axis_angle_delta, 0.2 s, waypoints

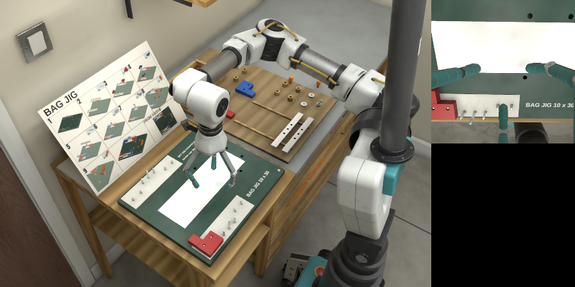R 444 113 90, 0 0 -100, -56 -83 0, 78, tips 0 -45 199, 40 23 199, -39 23 199. Base. Camera 56 705 1004, 36 -57 -73, -85 -53 -1

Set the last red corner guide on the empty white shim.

position: 3.7 -6.7 0.0; rotation: -0.03 -0.02 -1.00 12.7; gripper: 7.9; thumb: 0.0 0.0 0.0; index: 0.1 0.1 0.0; middle: 0.0 0.0 0.0
base: 0.0 0.0 0.0
